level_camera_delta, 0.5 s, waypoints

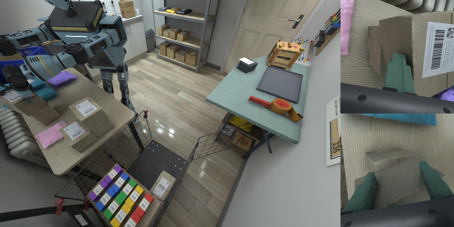R -1089 524 611, 9 91 40, 35 -41 84, 66. L -903 514 540, -51 86 0, -70 -41 59, 0. Base. Camera 1490, -1 77 64, 100 2 0

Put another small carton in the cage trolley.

R508500497500498500499 L493500504500501501501 B500500500
